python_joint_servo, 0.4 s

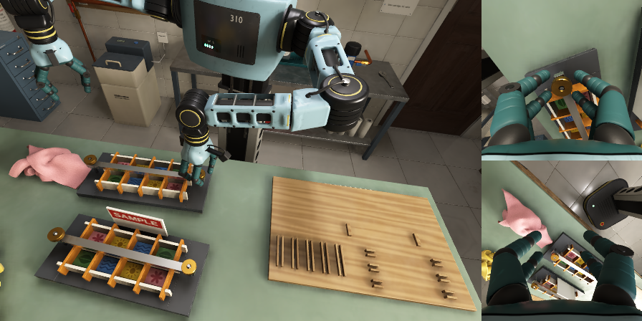R joints 120 77 -110 115 -80 96 72, 408 -337 1078, -1 0 -100, -82 57 1, 60, tips 19 -37 131, 19 40 132, -19 40 132, -19 -40 132. L joints 86 30 -98 106 -97 82 71, 424 66 938, 1 1 -100, 100 -9 1, 33, tips 19 25 131, 19 -24 131, -19 -24 131, -19 25 131. Torso joints 740. Base. Camera 802 300 1500, -63 -20 -75, -37 92 7
right.servo_j([2.094, 1.349, -1.912, 2.013, -1.394, 1.679, 1.261])
right.gripper.move(0.060)
right.move_thumb(0.019, -0.037, 0.131)
right.move_index(0.019, 0.040, 0.132)
right.move_middle(-0.019, 0.040, 0.132)
right.move_ring(-0.019, -0.040, 0.132)
left.servo_j([1.507, 0.528, -1.712, 1.848, -1.688, 1.425, 1.244])
left.gripper.move(0.033)
left.move_thumb(0.019, 0.025, 0.131)
left.move_index(0.019, -0.024, 0.131)
left.move_middle(-0.019, -0.024, 0.131)
left.move_ring(-0.019, 0.025, 0.131)
torso.move(0.740)
base.move(0.000, 0.000, 0.000)

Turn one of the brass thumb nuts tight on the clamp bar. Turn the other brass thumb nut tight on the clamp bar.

right.servo_j([2.013, 1.246, -1.897, 1.958, -1.408, 1.601, 0.429])
right.gripper.move(0.034)
right.move_thumb(0.019, -0.025, 0.131)
right.move_index(0.019, 0.025, 0.131)
right.move_middle(-0.019, 0.025, 0.131)
right.move_ring(-0.019, -0.025, 0.131)
left.servo_j([1.469, 0.532, -1.671, 1.848, -1.715, 1.455, 2.224])
left.gripper.move(0.032)
left.move_thumb(0.019, 0.024, 0.131)
left.move_ring(-0.019, 0.024, 0.131)
